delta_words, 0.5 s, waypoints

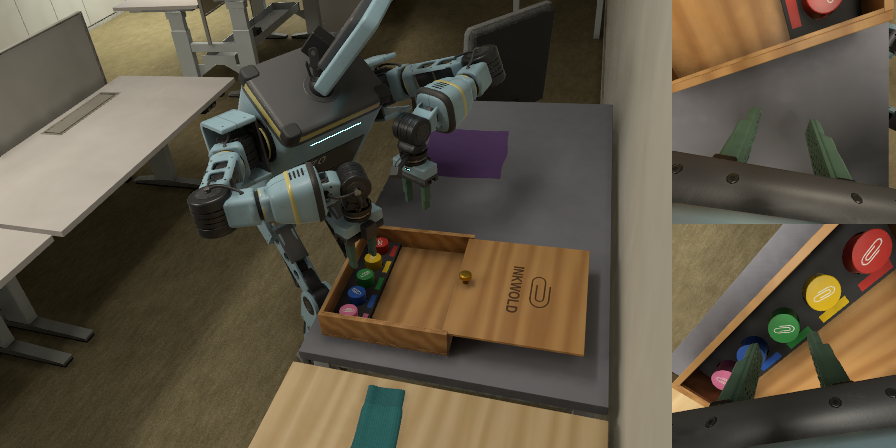R -56 915 1155, 0 100 1, 77 0 64, 49. L 94 904 1349, 1 100 0, -64 1 77, 49. Base. Camera 1017, -8 57 82, 99 13 0

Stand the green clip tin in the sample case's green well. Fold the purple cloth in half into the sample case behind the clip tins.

R up 18 cw 1 L away 1 tipaway 0 B500500500
